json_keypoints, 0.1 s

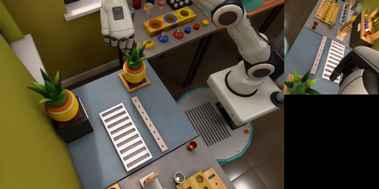R 606 -253 347, -4 -28 -96, 14 95 -29, 37, tips 21 26 177, 22 107 178, 8 62 106, -14 57 94, -30 56 85. Base. Camera 793 313 982, -22 -43 -88, -92 39 4
{"arm": {"points": [611.2, -218.8, 462.3, 601.9, -279.5, 355.4, 610.1, -225.9, 339.2], "thumb": [21.3, 26.5, 177.1], "index": [21.6, 106.8, 178.3], "middle": [8.4, 62.0, 105.8], "ring": [-13.8, 57.0, 93.6], "little": [-30.5, 55.7, 84.5]}, "base": [0.0, 0.0, 0.000]}

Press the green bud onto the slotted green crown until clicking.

{"done": true}
